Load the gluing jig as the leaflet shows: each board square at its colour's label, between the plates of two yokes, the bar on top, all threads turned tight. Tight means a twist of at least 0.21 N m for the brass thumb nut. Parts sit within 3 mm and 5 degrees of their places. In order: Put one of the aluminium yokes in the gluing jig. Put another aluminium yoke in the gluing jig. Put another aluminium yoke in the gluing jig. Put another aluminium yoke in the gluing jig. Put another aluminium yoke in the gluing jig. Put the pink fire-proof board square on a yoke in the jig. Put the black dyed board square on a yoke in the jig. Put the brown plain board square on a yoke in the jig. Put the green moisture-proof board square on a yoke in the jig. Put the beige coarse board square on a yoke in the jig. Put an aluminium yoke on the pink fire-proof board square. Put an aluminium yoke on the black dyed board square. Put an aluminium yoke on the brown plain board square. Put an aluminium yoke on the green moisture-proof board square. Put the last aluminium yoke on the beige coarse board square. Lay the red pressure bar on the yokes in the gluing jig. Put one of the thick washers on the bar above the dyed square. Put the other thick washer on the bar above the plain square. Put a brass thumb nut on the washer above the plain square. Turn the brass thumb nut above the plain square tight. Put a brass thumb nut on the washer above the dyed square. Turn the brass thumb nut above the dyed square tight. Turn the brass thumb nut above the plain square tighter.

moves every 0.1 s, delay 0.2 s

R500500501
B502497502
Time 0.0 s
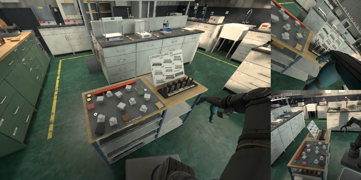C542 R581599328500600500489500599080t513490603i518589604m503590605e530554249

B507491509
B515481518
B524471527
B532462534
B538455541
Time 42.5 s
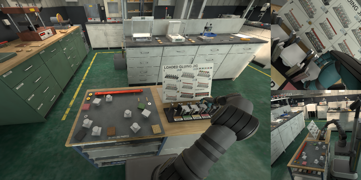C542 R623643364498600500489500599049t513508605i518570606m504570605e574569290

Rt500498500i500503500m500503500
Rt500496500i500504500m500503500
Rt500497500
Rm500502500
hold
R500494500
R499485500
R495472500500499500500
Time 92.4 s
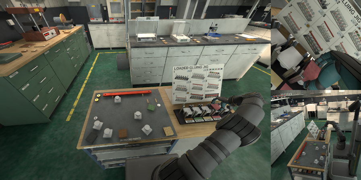C542 R643642362500600500489500599045t513509605i518567605m503567605e586583291

hold
Rt500508500i500495500m500497500
Rt501500500i501500500m501500500
Rt500499500i500501500m500501500
Rt500498500i500502500m500502500
Rt500498500i500502500m500502500
Rt500497500i500503500m500503500
R500500501t500496500i500504500m500504500
Rt500498500i500504500
hold
Rt500501500m500501500
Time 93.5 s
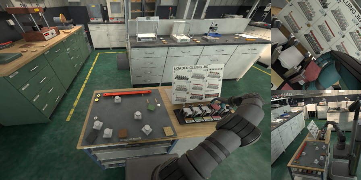C542 R643642362500600500489500599055t513504605i518572606m503572605e586583291

R499494500
R499483500
R488477500500499500500
R468477499500498500500
R447484501500496500500
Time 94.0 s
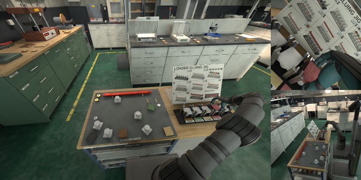C542 R642638362500600500489500599056t513505605i518574606m503573605e585581291

R434489503500494500500
R430493507500493500500
R429496510500492500500
R429497513499492500500
R429498514499491500500
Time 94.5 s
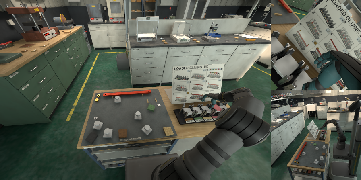C542 R618633364500600501482499598056t513505605i518574606m503573605e572565286

R429498515499490501500
R430498515500490501500
R430499515500490501500
R430499514500490500500
R429500513500489500500
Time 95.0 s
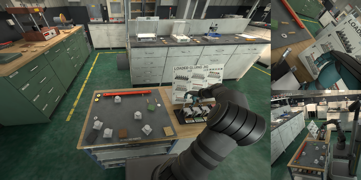C542 R589633369500600500469500595056t513505605i518574606m503573605e560558284

R429499511500489500500
R429500509500488501500
R429499506500488501500
R429500503500488501500
R429500499500488500500
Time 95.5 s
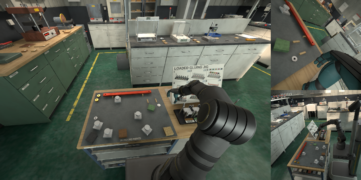C542 R560633373500600500454500589056t513505605i518574606m503573605e552555283

R429501495500488500500
R430501490500488500500
R430501486499488500500
R431501482499488500500
R433501477500488501500
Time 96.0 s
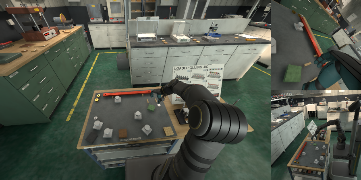C542 R531633371500600500440500580056t513505605i518574606m503573605e545553281

R434502473500488501500
R436502470500489501500
R437502467500489500500
R439502464500489500500
R441502461500488500500
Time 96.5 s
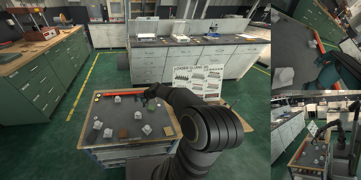C542 R503634360500600500428500569056t513505605i518574606m503573605e538551276

R442502459499489501500
R443502458499489501500
R444503457499490501500
R444503456500490500500
R444503456500490500500
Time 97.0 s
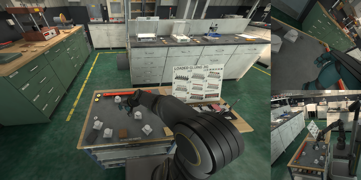C542 R479635343500600500418500557056t513505605i518574606m503573605e533550269

R444504456500490500500
R444504458500491501500
R443505459500492501500
R442505461500492501500
R442506464499493501500
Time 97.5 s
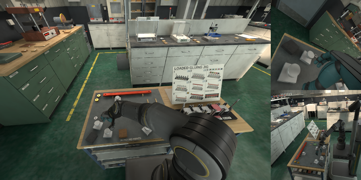C542 R456636325501600500411500545056t513505605i518574606m503573605e531551270

R447508470499494501500
R457510478
R471509487
R485506494
hold
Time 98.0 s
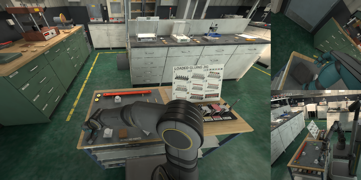C542 R436640313500600499408500538056t513505605i518574606m503573605e524554281

hold
hold
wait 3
R502499501
hold
hold
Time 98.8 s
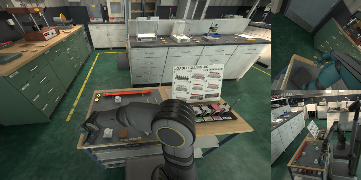C542 R435641313500600500408500539056t513505605i518574606m503573605e523554281

R501499500
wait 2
R501509500
R501519500
R501528500
R501530501
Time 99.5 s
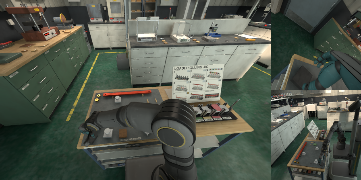C542 R435643313500600500408500539056t513505605i518574606m503573605e523554282

R501526501501500500500
R501521500
R501512500
hold
hold
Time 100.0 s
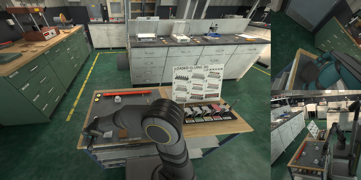C542 R435653313500600500408500538056t513505605i518574606m503573605e517557283

hold
Rt500502500i500499500m500497500
Rt500504500i500496500m500495500
Rt500504500m500495500
Rt500504500i500496500m500495500
Rt500504500i500496500m500495500
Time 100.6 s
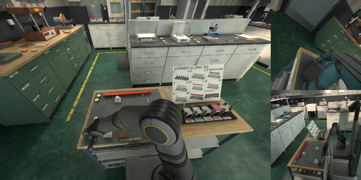C542 R435653313500600500408500539050t513507605i518571606m503569605e517557283

Rt500499500i500496500m501500500
Ri500495500m500501500
Rt500502500i500499500m500498500
Rt500510499i500497499m500496499
Rt501515499i500494499m500494499
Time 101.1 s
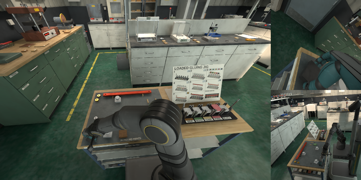C542 R435653313500600500408500539048t513506605i518567606m504568606e517557283

R501498501t501515499i500492499
R500490501500502500500t501515499i500491499m500493499
R500481501500505500500t500515498
R500476500500514500500
R501476500499523500500
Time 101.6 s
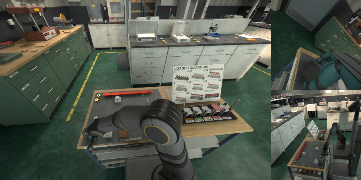C542 R435651313500600500408500540045t513509605i518567605m503567605e518556282

R501479500499530500500
R501480500500533500500
R501481501501534500500
R500482501501534500500
R500483501501534501500
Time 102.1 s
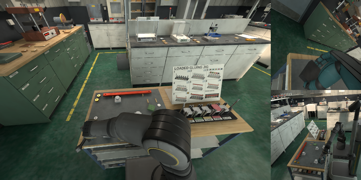C542 R435642313500600500434501575045t513509604i518567605m503567606e517554272

R500483501501534500500
R501482500501534500500
R501481501500533500500
R501481500500528500500
R501482500500521500500
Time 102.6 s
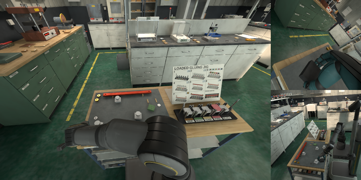C542 R435636313500600500471500596045t513509604i518567605m503567606e514555269

R501487500500512500500
hold
R501497501
hold
hold
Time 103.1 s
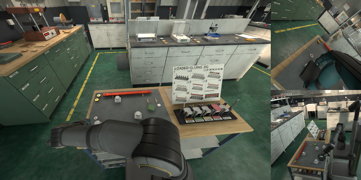C542 R435631313500600500490500600045t513509604i518567605m503567606e512555269

B498498500
B494490500
B487479500
B480467500
B473458500
B468450500
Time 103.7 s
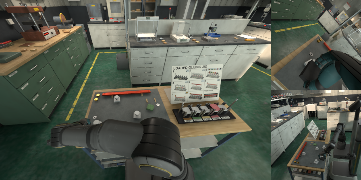C542 R441631310500600500490500599045t513509604i518567605m503567606e518555266

B465444500
B463441499
B463440499
B464443500
B467447500
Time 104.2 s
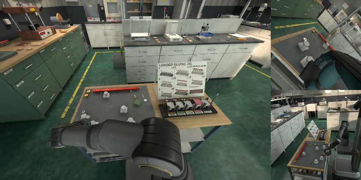C540 R442628313500600500491500600045t513509604i518567605m503567606e522553267

B472454500
B477463500
B484474500
B491486500
hold
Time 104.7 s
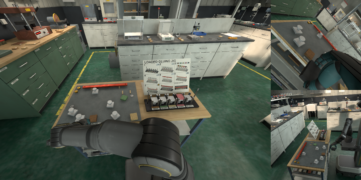C543 R439632307500600501490499600045t513509604i518567605m503567606e516556263

hold
Rt502515498
hold
hold
R509495507
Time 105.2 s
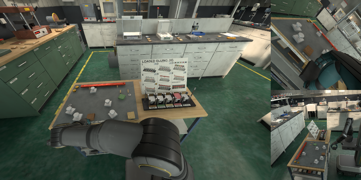C542 R433630317500600500490500600045t513509604i518567605m503567606e510554274

R517491515
R529489529
R537489541t499515498
R541491552
R541492558
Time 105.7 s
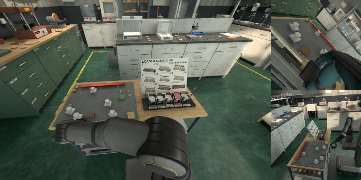C542 R439627323500600500490500600045t514509604i518567605m503567606e515552274

R539494561
R538495562
R537495563
R536496563
R537496563
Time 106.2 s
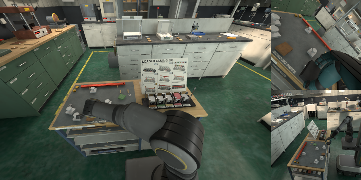C542 R454625346500600500490500599045t513509604i518567605m503567606e520552278

R538497563
R540497561
R541497560
R545497558
R547497555
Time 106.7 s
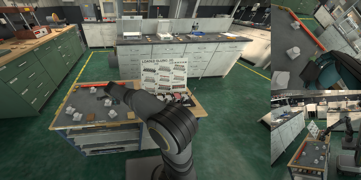C542 R470624372500600500490500599045t513509604i518567605m503567606e519554286

R552498551
R556498546
R560499540
R564499534
R567499526
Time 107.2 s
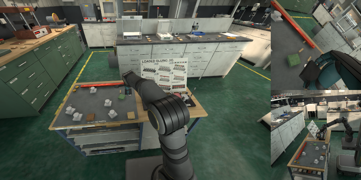C542 R490622388500600500491500600045t513509604i518567605m503567606e521556291

R570499519
R571500512
R572500506
R572501501
R572501497
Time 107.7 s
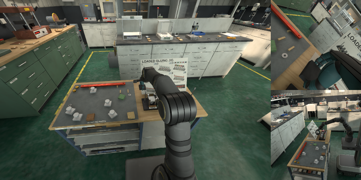C542 R517622397500600500491500600045t513509604i518567605m503567606e530557295

R572502493
R572502491
R572503489
R572503489
R571504488
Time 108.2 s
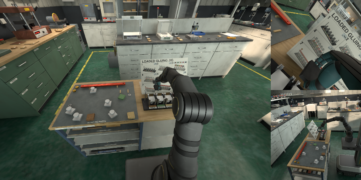C542 R547622395500600500491500600045t513509604i518567605m503567606e541557294

R571504489
R571506490
R571508492
R569511496
R565514500
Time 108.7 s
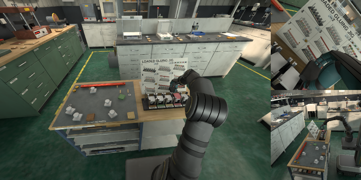C542 R576625396500600500490500599045t513509604i518567605m503567606e553561301

R550518503
R534520504
R517516503
hold
hold
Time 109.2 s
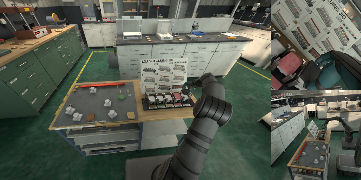C542 R598631390499600500491500600045t513509604i518567605m503567606e562568300

hold
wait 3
R499500500
hold
hold
R499499500
